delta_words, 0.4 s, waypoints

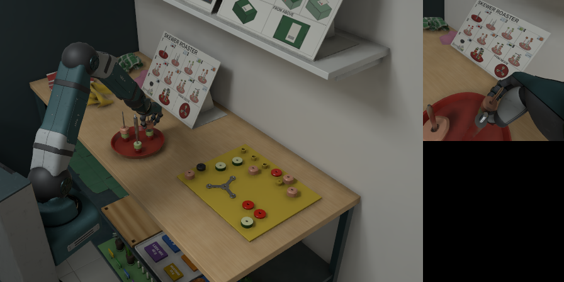R -246 1000 1553, -21 96 20, 68 0 74, 28, tips 14 24 124, 24 68 125, 6 68 125. Base. Camera 1081, 0 57 82, 100 0 0

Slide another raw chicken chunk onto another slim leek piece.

R down 13 near 1 tipaway 0 open 5t501496500i500503500m500503500 B500500500
